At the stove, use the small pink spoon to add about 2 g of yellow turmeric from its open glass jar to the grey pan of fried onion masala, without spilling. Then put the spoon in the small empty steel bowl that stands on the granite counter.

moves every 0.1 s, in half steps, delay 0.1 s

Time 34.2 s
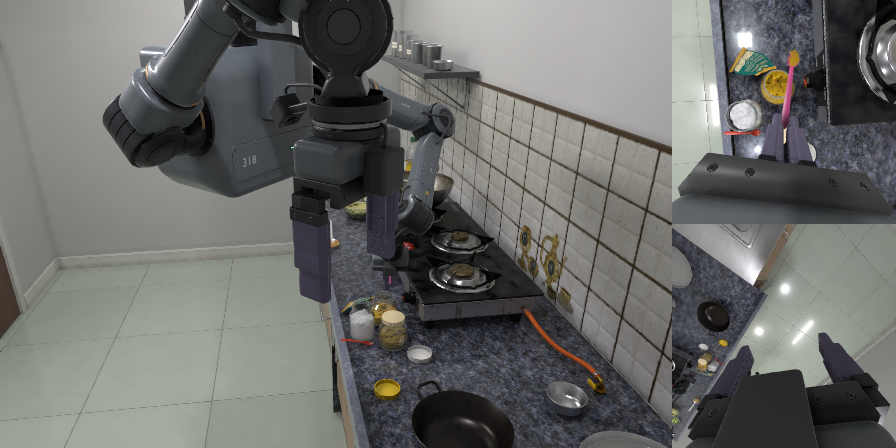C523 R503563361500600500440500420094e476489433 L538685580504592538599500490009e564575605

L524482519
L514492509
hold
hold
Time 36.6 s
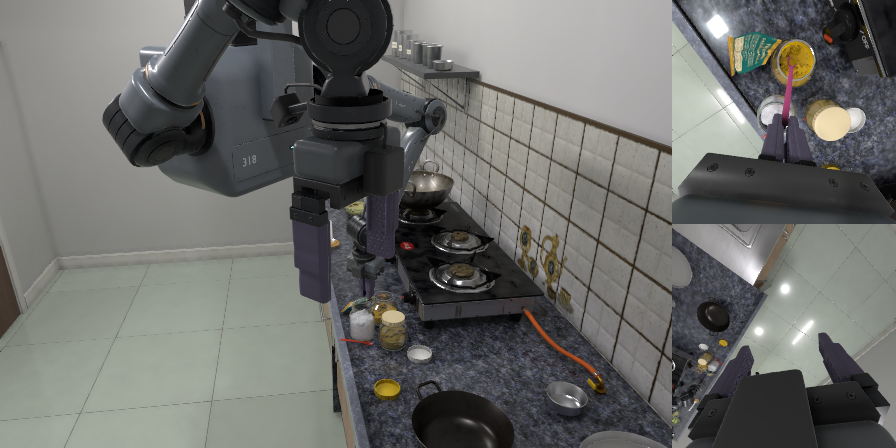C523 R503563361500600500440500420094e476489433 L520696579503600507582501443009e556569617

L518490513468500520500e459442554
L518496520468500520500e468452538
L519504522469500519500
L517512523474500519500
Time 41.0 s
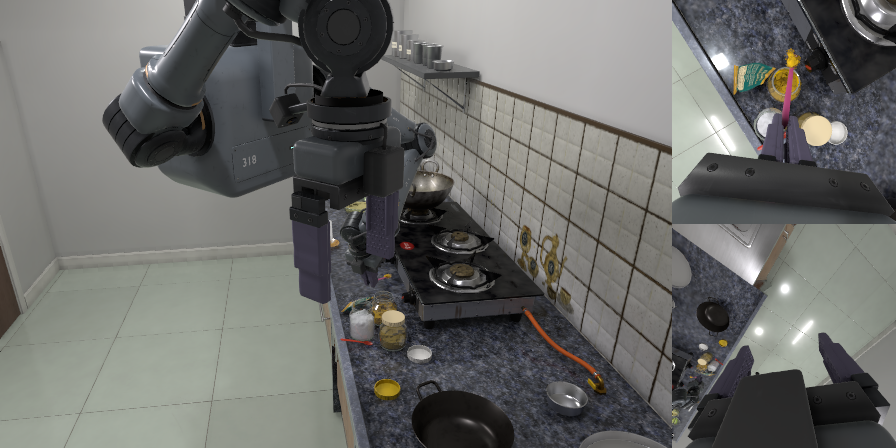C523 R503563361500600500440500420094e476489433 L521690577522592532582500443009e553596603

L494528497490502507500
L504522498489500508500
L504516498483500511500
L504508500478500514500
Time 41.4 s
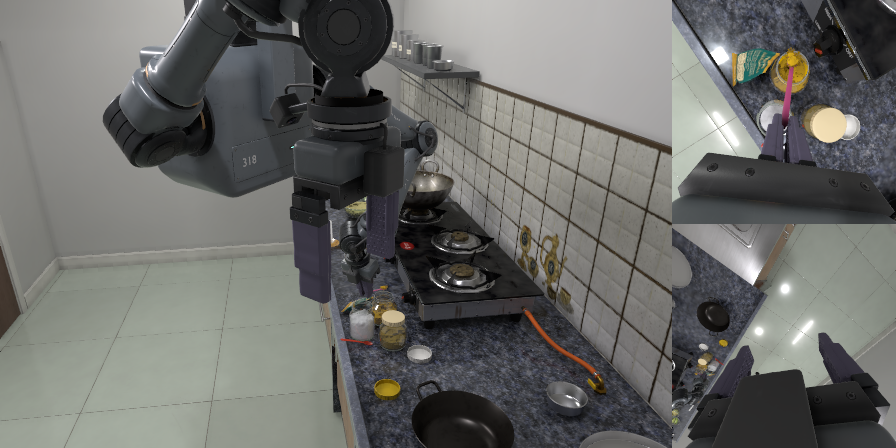C523 R503563361500600500440500420094e476489433 L519696577517595526582501442009e556586609

L510500506476500515500
L511496508473500517500
L510490510469500519500
L513486516468500520500
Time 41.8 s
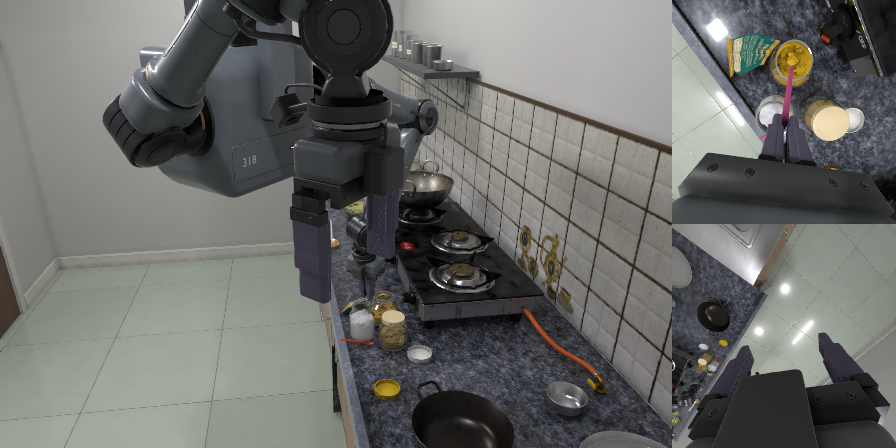C523 R503563361500600500440500420094e476489433 L521697578505599509582501442009e554570619

L514488517466500521500
L515494519467500523500
L517500523468500522500
L516508521476500518500
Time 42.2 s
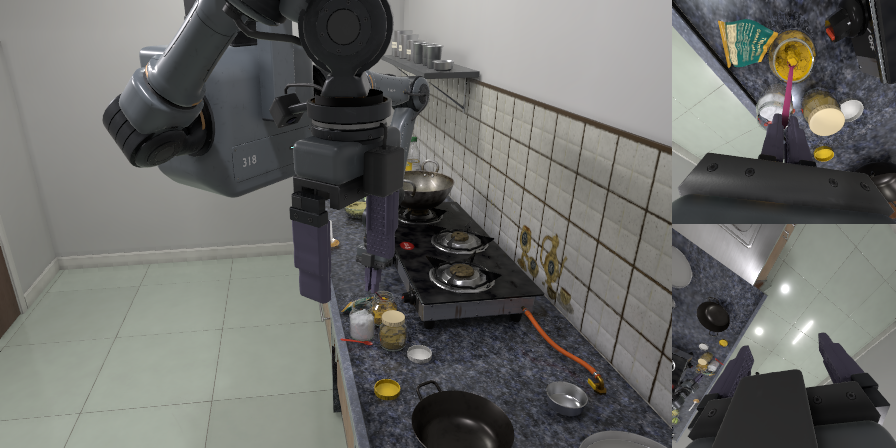C523 R503563361500600500440500420094e476489433 L524695582489598485582500442009e550559626

L512518518482500512500
L507526512493500504500
L505528509507500496500
L504524503518500488500
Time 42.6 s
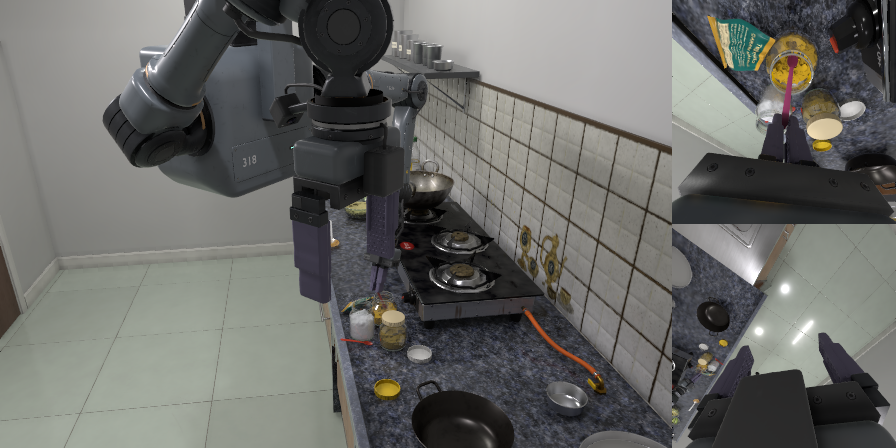C523 R503563361500600500440500420094e476489433 L526699586483595475581500442009e551562625

L501518502524500482500
L496512497528500480500
L493506492530498479500e518532474
L491502487528498480500
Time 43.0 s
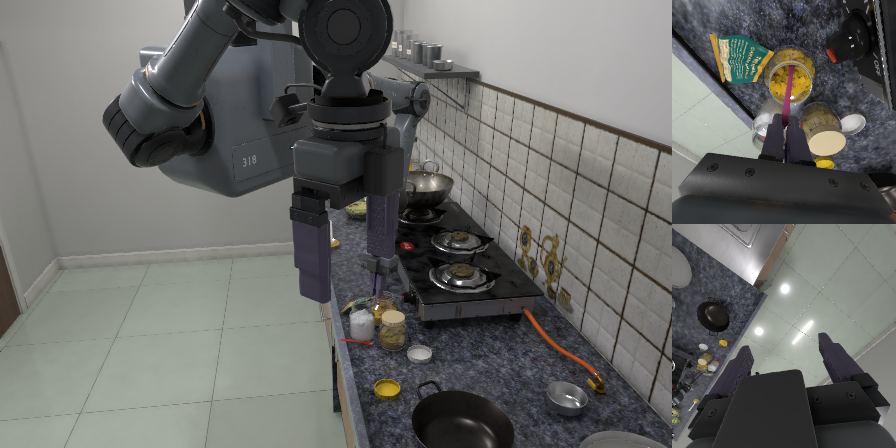C523 R503563361500600500440500420094e476489433 L526703586495600493582500442009e553568621

L491498484524500482500
L487496484524500485500
L488496482520500487500
L487494480518500488500
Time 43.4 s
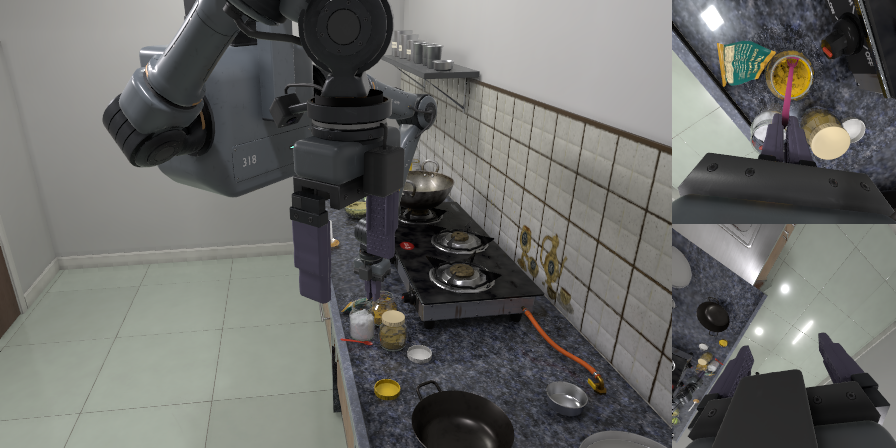C523 R503563361500600500440500420094e476489433 L524702582508599512582500442009e556576614

L488494482517500489500
L490494485517500489500
L491494491519500490500
L492488493516500491500
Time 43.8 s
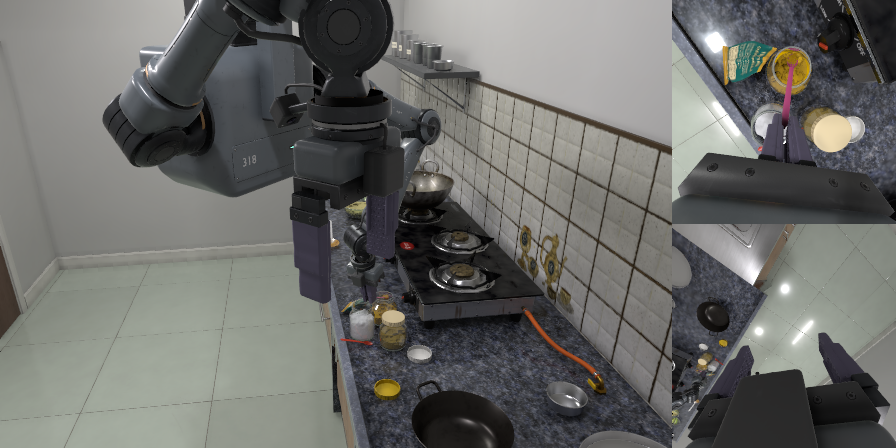C523 R503563361500600500440500420094e476489433 L521701579517596524582500442009e557587607

L494480494511500492500
L503472501508498493500
L508464507504496498500
L520458516503494501500
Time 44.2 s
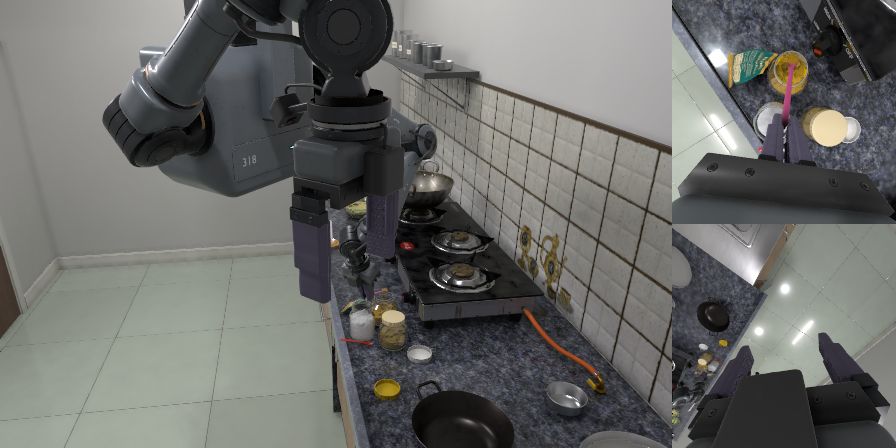C523 R503563361500600500440500420094e476489433 L521696577522593530582500443009e554592607

L527458524503494501500
L533458528502492499500
L538458532502490499500
L534466529502492499500
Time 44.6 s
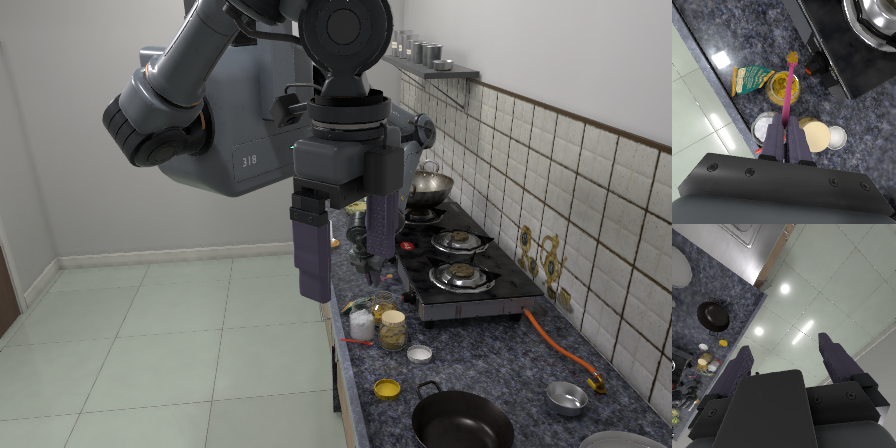C523 R503563361500600500440500420094e476489433 L527686583520592533585500448009e555582613

L525478521502496499500
L513490511
hold
hold
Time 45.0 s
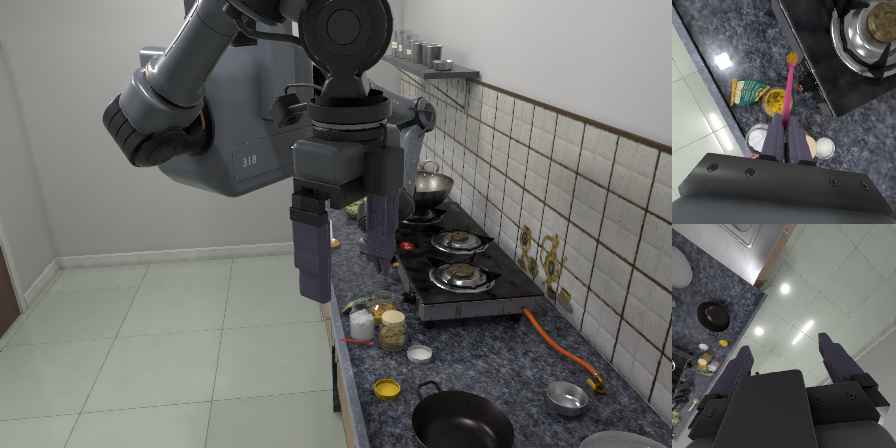C523 R503563361500600500440500420094e476489433 L532682587519592534587500450009e555576616

hold
hold
L492506486500494500500
L484512470500490500500
L479520457500486500500e513564441
